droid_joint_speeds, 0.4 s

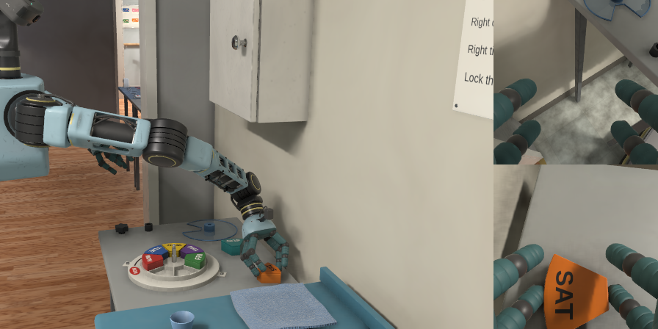R joints 83 32 -122 55 -110 79 39, 559 -440 890, -4 -65 -76, -100 7 0, 45, tips 19 -31 130, 19 30 130, -19 32 131, -19 -32 131. L joints 17 102 -47 127 129 -15 33, 429 267 1002, 52 -57 -64, -74 -67 0, 58, tips 19 37 131, 19 -37 131, -19 -37 131, -19 37 131. Torso joints 771. Base. Camera -174 -1473 1490, 52 82 -26, 85 -53 3

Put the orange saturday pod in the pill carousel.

[0.30, 0.14, 0.12, 0.32, 0.23, 0.60, 0.38, 0.57, 0.000, 0.000, 0.001, 0.000, 0.001, 0.002, 0.000, -0.001, 0.002, 0.000, 0.001, 0.002, 0.00, 0.00, 0.00, 0.00, 0.00, 0.00, -0.01, 0.48, 0.000, 0.000, 0.000, 0.000, 0.000, 0.000, 0.000, 0.000, 0.000, 0.000, 0.000, 0.000, 0.000, 0.000, 0.000, 0.000]
